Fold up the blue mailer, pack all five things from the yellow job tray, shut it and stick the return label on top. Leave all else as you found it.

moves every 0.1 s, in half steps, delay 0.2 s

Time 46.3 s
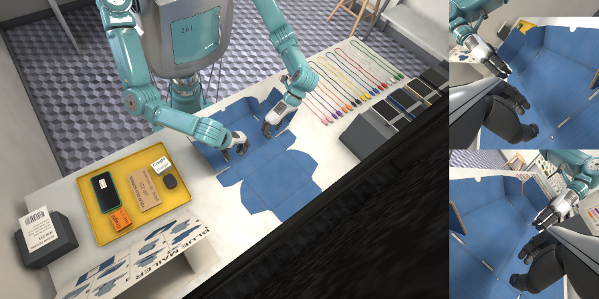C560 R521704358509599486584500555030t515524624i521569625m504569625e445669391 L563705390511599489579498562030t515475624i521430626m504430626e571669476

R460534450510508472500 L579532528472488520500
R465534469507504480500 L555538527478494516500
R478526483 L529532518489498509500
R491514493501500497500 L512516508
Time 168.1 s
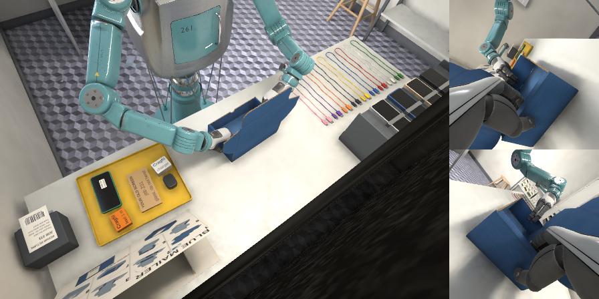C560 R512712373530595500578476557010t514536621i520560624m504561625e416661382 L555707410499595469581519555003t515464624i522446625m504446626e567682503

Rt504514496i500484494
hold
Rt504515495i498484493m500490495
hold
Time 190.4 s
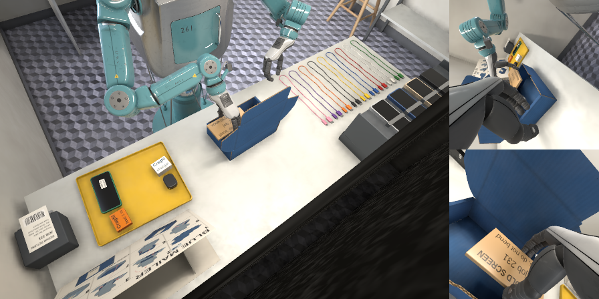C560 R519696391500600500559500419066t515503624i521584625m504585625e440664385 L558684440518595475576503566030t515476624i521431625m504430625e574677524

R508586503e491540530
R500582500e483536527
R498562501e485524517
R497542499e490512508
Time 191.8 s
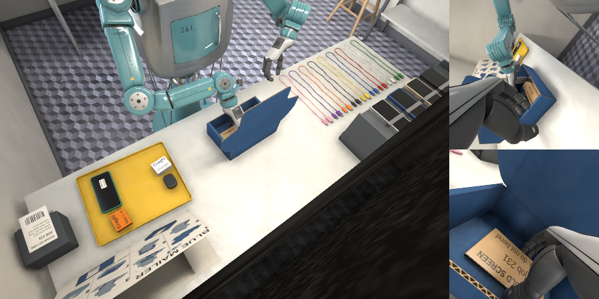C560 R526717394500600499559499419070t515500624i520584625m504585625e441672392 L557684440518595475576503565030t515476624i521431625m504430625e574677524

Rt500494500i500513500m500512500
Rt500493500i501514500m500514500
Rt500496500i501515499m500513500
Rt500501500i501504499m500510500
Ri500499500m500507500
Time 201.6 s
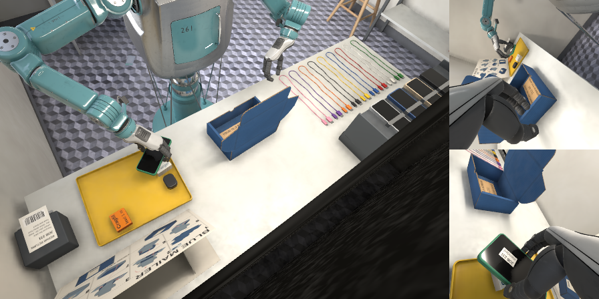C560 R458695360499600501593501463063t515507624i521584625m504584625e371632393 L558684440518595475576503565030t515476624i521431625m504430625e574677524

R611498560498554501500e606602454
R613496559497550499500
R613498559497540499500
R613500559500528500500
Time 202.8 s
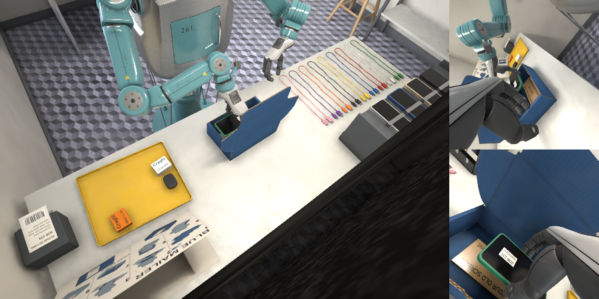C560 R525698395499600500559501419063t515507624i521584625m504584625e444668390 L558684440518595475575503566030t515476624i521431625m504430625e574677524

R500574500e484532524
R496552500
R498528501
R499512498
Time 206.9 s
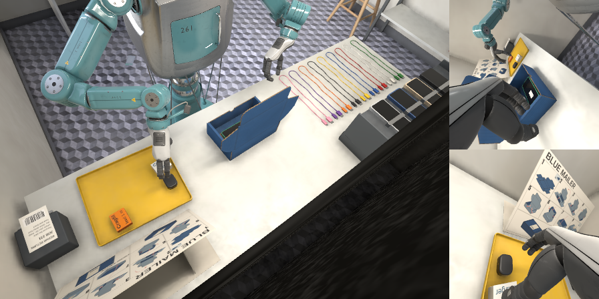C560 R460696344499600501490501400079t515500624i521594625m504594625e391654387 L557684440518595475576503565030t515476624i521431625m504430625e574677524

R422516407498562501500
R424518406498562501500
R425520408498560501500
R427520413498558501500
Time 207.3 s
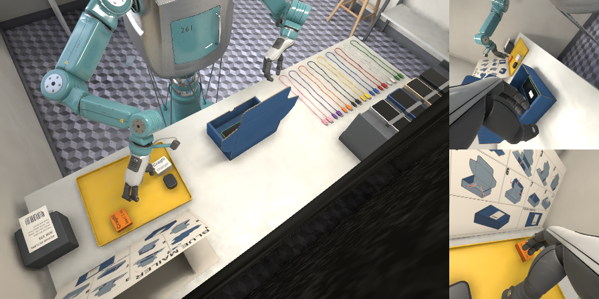C560 R443699325500600501447500415079t515500624i521594625m504594625e394654385 L557684440518595475576503565030t515476624i521431625m504430625e574677524

R440516428498548501500
R456512447498536501500
R478506472497518503500
hold
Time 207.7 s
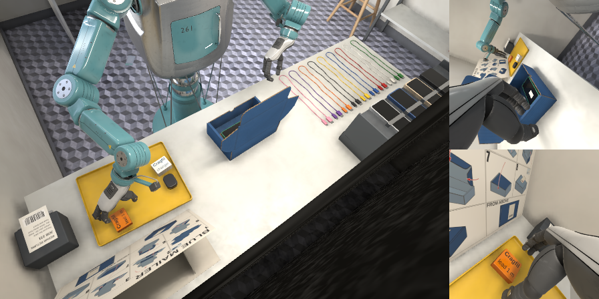C560 R430703310500600501421501439079t515500624i521594625m504594625e403654381 L557684440518595475576503565030t515476624i521431625m504430625e574677524

hold
hold
R502504499500500500500t500502500i500499500m500499500
R502518499t500506500i500494500m500495500
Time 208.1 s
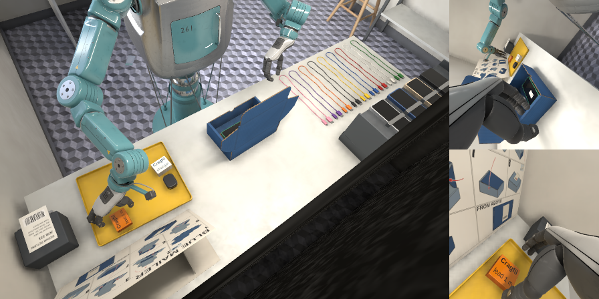C560 R429703309499600500420499440079t515500624i521594625m504594625e404654381 L557684440518595475576503565030t515476624i521431625m504430625e574677524

R502534499499502498500t500506500
R502544499i500495500m500495500
R501544497499502498500t500505500i500497500m500498500
R501542497t500501500i500499500m500498500e510508502
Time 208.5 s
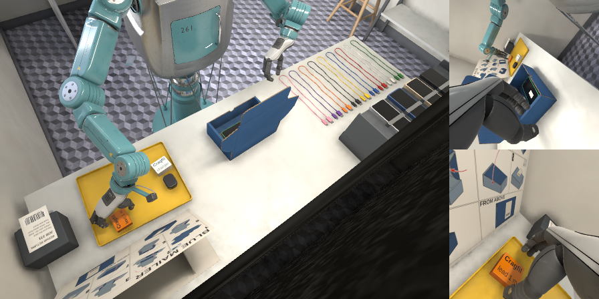C560 R429709308500600500419499441068t515506624i521588625m504589625e405657382 L557684440518595475576503565030t515476624i521431625m504430625e574677524

R500538500499502498500
R500524500
hold
hold
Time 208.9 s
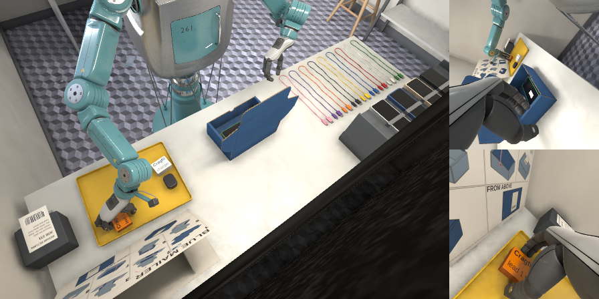C560 R429716308501600500418500442065t515507624i521587625m504587625e407658382 L557684440518595475576503565030t515476624i521431625m504430625e574677524

hold
Rt500506500i500494500m500495500
hold
Ri500494500m500495500
Rt500505500i500495500m500495500
Ri500495500m500495500
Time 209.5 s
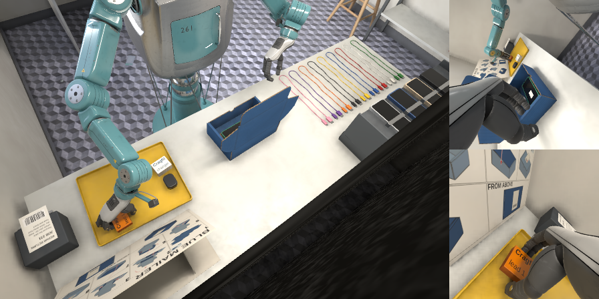C560 R430716308501600499418500442056t515512624i521582625m504583625e407658382 L557684440518595475576503565030t515476624i521431625m504430625e574677524

Rt500504500i500495500m500495500
Rt500499500i500500501m500495500
Rt500501500i500499500m500501500
Rt500509499i500495499m500499499
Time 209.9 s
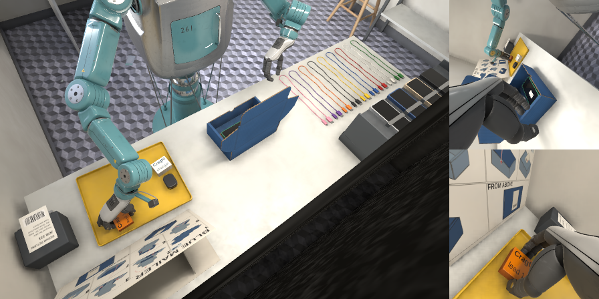C560 R429716308501600499418500442048t515514624i521577626m504577625e407658382 L557684440518595475576503565030t515476624i521431625m504430625e574677524

Rt501517498i500490498m500497499
Rt501520497i500488498m500494499
Rm500494499
Rt501520497i499486498m500492499
hold
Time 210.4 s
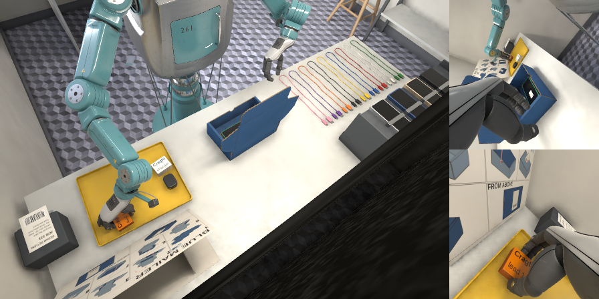C560 R429716308501600500418500442045t515517625i521576626m504577625e407658382 L557684440518595475576503565030t515476624i521431625m504430625e574677524

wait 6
R500488500
R500468500
R500448500
R500438500
R500450500
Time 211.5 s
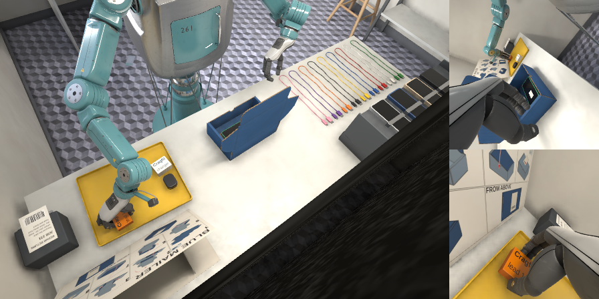C560 R430712308501600499418500442045t515516625i521576626m504577625e405657382 L557684440518595475576503565030t515476624i521431625m504430625e574677524

R500476500
hold
hold
hold
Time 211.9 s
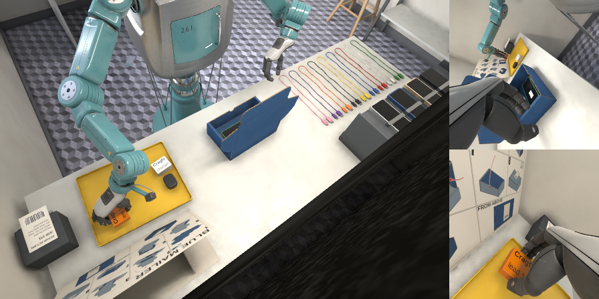C560 R430704308501600499418500442045t515516625i521576626m504577625e404655381 L558684440518595475576503565030t515476624i521431625m504430625e574677524

R500498500
R512492512500492500500
R529484533500476500500
R549474560500460500500
R565464579500448500500e452490514
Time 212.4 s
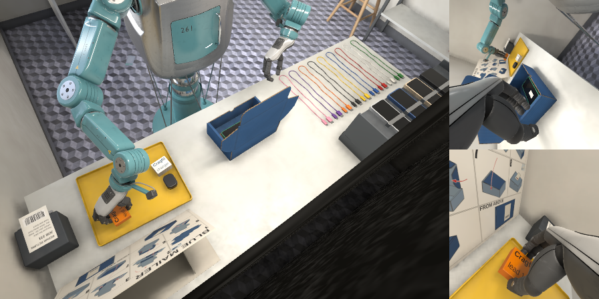C560 R432702311501600499423500436045t515516625i521576626m504577625e402655382 L558684440518595475576503565030t515476624i521431625m504430625e574677524

R576462590503440501500e455486512
R580468594503436501500e467488509
R582476598502436499500e476494510
R582486598502434499500e486498508
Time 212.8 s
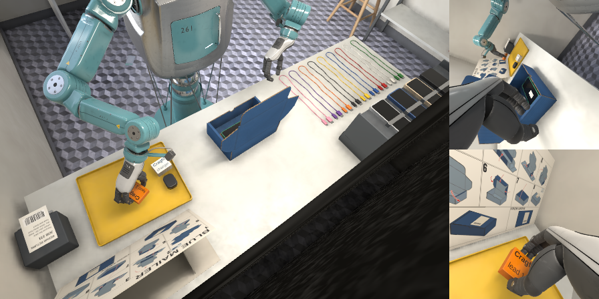C560 R447695329500600499455499411045t515516625i521576626m504577625e393653385 L558684440518595475576503565030t515476624i521431625m504430625e574677524

R582494598502434499500
R584498599502434499500
R584500599502434499500
R584500599502434499500
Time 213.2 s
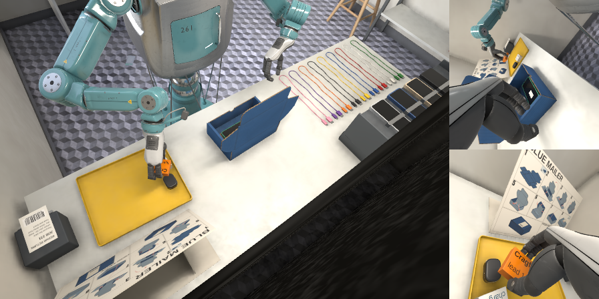C560 R464693349500600499500499400045t515516625i521576626m504577625e391654386 L557684440518595475576503565030t515476624i521431625m504430625e574676524

R586500597502438499500e536518494
R592500592502446499500e554524489
R596500586500456500500
R600500580500466500500
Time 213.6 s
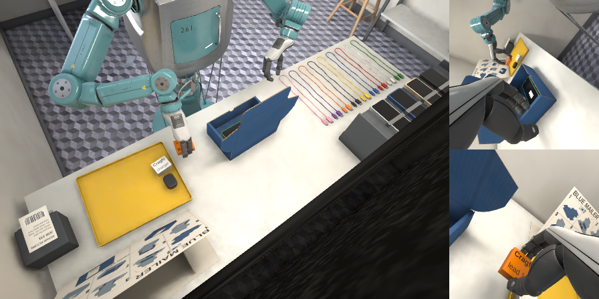C560 R482693369500600500543500410045t515516625i521576626m504577625e399658385 L557684440518595475576503565030t515476624i521431625m504430625e574677524

R603498572502478499500
R607500566502488499500
R610498562e626520513
R612500562e627510519
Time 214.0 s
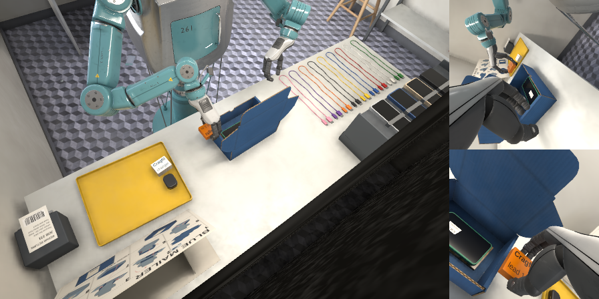C560 R504693385500600500558500419045t515516625i521576626m504577625e421666385 L557684440518595475575503566030t515476624i521431625m504430625e574677524

R611498560
R611500560
R603512555499498498500
R586536546
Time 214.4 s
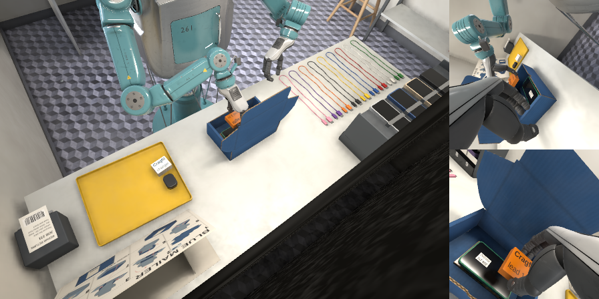C560 R527693398500600500559500419045t515516625i521576626m504577625e448667391 L557684440518595475575503566030t515476624i521431625m504430625e574676524

R558560530e538512534
R525576513e505520522
R504572500e486522512
R497556499e484518509
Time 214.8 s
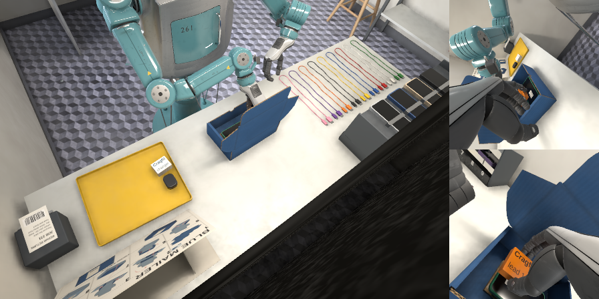C560 R540704405500600500559500420045t515516625i521576626m504577625e458670399 L558684440518595475576503566030t515476624i521431625m504430625e574677524

R497532499
hold
R499502498
hold
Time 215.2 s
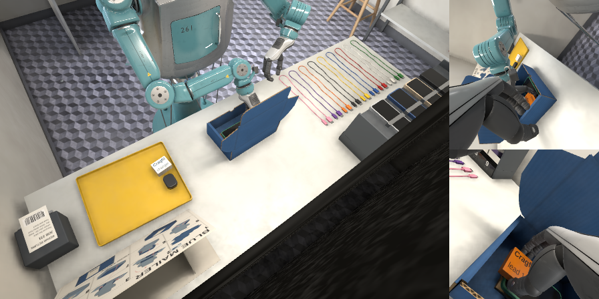C560 R540712405500600500559500420045t515516625i521576626m504577625e456672400 L558684440518595475576503565030t515476624i521431625m504430625e574676524

Rt502521496
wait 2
Rt501510498i500494499m500496499
Rt499500500i500499500m500499500
Rt500499500i500501500m500501500
Rt500499500i500502500m500502500
Rt500499500i500502500m500503500
Rt500498500i500503500m500503500
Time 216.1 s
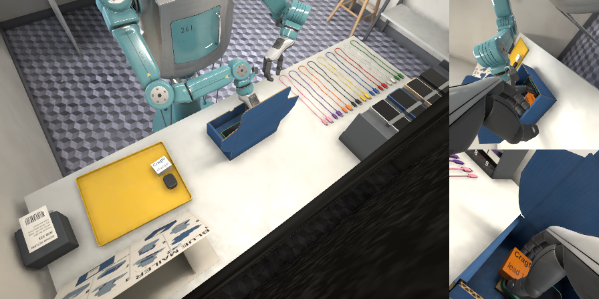C560 R540712405501600500559500420049t515514625i521577626m504578625e456672400 L557684440518595475576503565030t515476624i521431625m504430625e574677524

Rt500494500i500507500m500506500
Rt500496500i500506500m500504500
hold
Rm500501500
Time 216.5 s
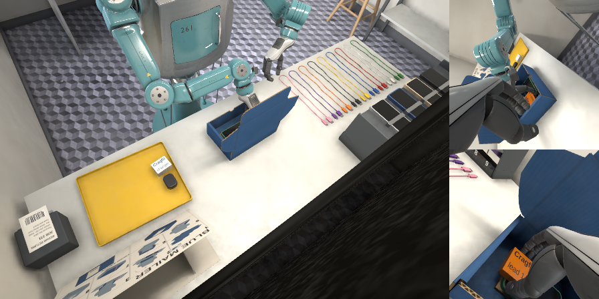C560 R540711405501600500559500420059t515510625i521584626m504583625e456672400 L557684440518595475576503565030t515476624i521431625m504430625e574677524

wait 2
R500484500
R500456500
R495428498
R486410493
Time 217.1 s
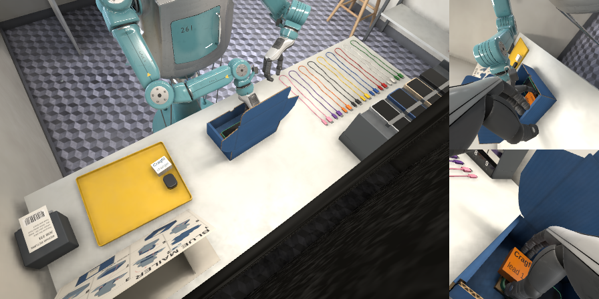C560 R540709405501600500559500420060t515509625i521584626m504584625e457671399 L557684440518595475576503565030t515476624i521431625m504430625e574677524

R460420477e484474466
R426454462e442488455
R401484448e407500454
R392500443e391502461
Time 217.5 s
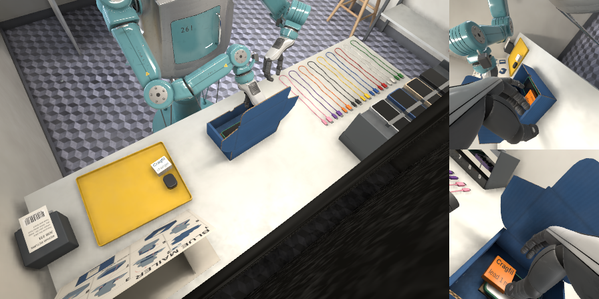C560 R534693401501600500559499420060t515509625i521584626m504584625e452667392 L558684440518595475576503565030t515476624i521431625m504430625e574676524

R391500441
R392502443
R391502441501498502500
R394504438501490502500
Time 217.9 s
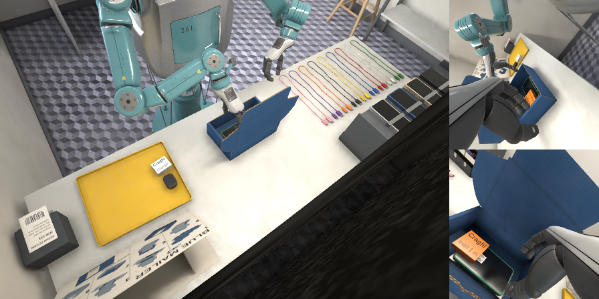C560 R512692390501600500560499420060t515509625i521584626m504584625e427667386 L558684440518595475576503565030t515476624i521431625m504430625e574677524

R399506434501476502500e354444493
R406508429501458502500e351422501
R418510428501444502500
R435510432500434500500
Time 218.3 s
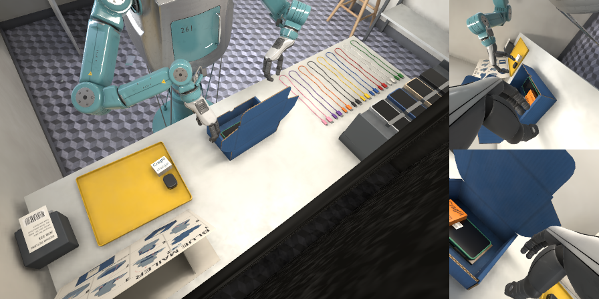C560 R490693376500600500569500428060t515509625i521584626m504584625e398656384 L557684440518595475576503565030t515476624i521431625m504430625e574677524

R451510434500430500500
R459510437499430498500
R462514440502430499500
R462518440500430500500
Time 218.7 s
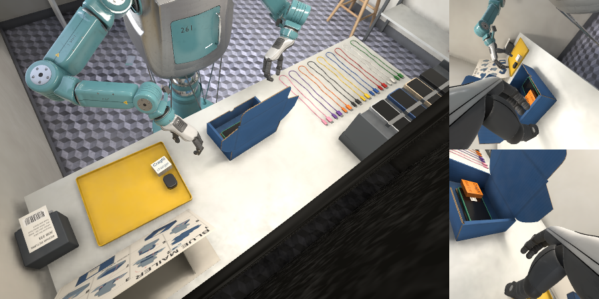C560 R477695362499600500595501468060t515509625i521584626m504584625e384644386 L557684440518595475576503565030t515476624i521431625m504430625e574677524

R463520442500428500500
R463524442500426500500
R468522448499432498500
R474520459499444498500
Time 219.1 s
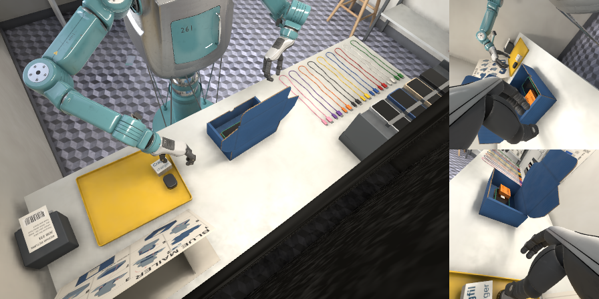C560 R469699350500600500598500518060t515509625i521584626m504584625e390646383 L557684440518595475576503565030t515476624i521431625m504430625e574677524

R482514473500462500500
R491506489499482503500
R497502497499494503500
hold
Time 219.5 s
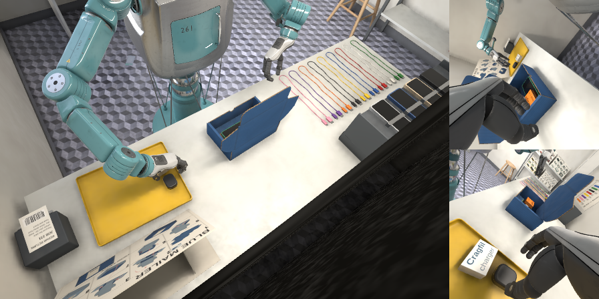C560 R464702342501600501586499550060t515509625i521584626m504584625e399648380 L558684440518595475576503565030t515476624i521431625m504430625e574677524

hold
hold
hold
hold
R499502498
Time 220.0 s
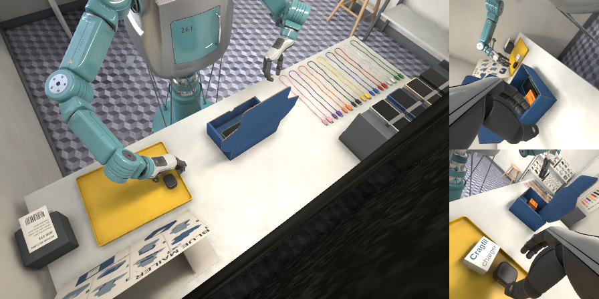C560 R464702342500600500586500551060t515509625i521584626m504584625e400648379 L557684440518595475576503565030t515476624i521431625m504430625e574677524

hold
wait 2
R500516500t500504500i500496500m500497500
R498534501t500505500i500497500m500498500
R498546501t500501500i500499500m500498500
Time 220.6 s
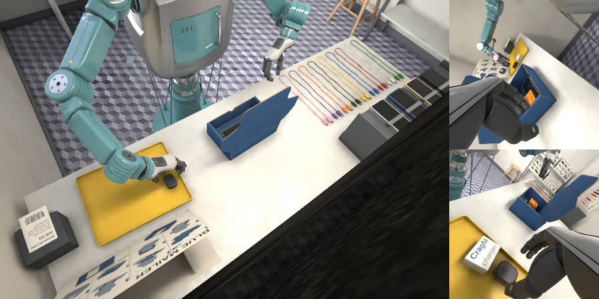C560 R464703342500600500586500551060t515509625i521584626m504584625e400648379 L557684440518595475576503565030t515476624i521431625m504430625e574677524

R499546498t500503500i500498500m500498500
R500544500t501509499i500494499m500496499
R500538500498500501500t500503500i500498500m500499500
R500524500t500497500i500501500
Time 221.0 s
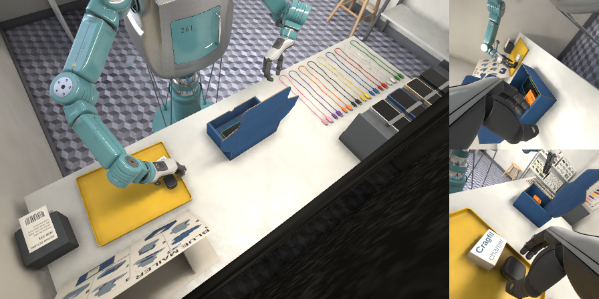C560 R464712342500600500586499551053t515513625i521581626m504581625e403652380 L557684440518595475576503565030t515476624i521431625m504430625e574677524

Ri500503500
Rt500497500
R500502500m500502500
hold
